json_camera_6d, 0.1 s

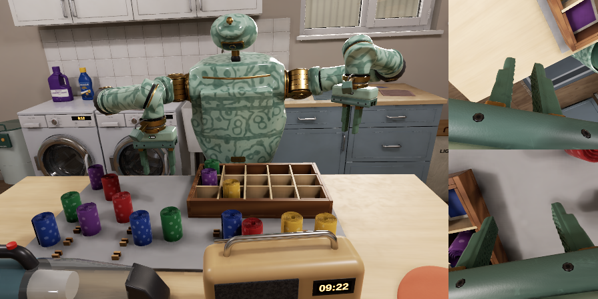R -182 57 875, 5 93 37, -100 2 8, 64. L 364 -61 897, 4 93 37, -66 -25 70, 20. Base. Camera 504, -4 -93 -37
{"right": {"position": [-0.182, 0.057, 0.875], "rotation": [-0.070, 0.376, -0.924, -0.996, 0.017, 0.082], "gripper": 0.064}, "left": {"position": [0.364, -0.061, 0.897], "rotation": [-0.747, 0.271, -0.607, -0.664, -0.253, 0.704], "gripper": 0.020}, "base": [0.000, 0.000, 0.000]}

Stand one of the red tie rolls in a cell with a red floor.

{"right": {"position": [-0.231, 0.075, 0.857], "rotation": [-0.071, 0.371, -0.926, -0.997, 0.013, 0.081], "gripper": 0.064}, "left": {"position": [0.364, -0.062, 0.897], "rotation": [-0.747, 0.272, -0.607, -0.664, -0.252, 0.704], "gripper": 0.020}, "base": [0.000, 0.000, -0.001]}
